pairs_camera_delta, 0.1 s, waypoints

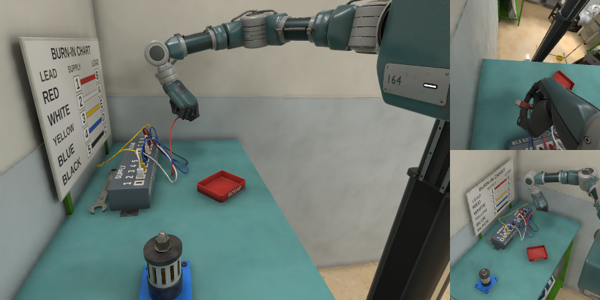R -140 -104 865, -19 73 65, 89 41 -20, 4, tips 18 33 106, 18 59 108, 6 45 63, -10 43 56, -22 42 51. Base. Camera 1194, 4 -92 -39

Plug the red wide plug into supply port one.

position x=+4 y=+5 z=-28 rotation rx=-3.3 ry=+9.2 rz=+9.4 grip=-4 thumb thumb_x=+0 thumb_y=+7 thumb_z=-3 index index_x=+2 index_y=-8 index_z=-5 middle middle_x=+0 middle_y=+0 middle_z=+0 ring ring_x=+0 ring_y=+0 ring_z=+0 little little_x=+1 little_y=-1 little_z=+1 | base forward=+0 left=+1 turn_left=+0.0
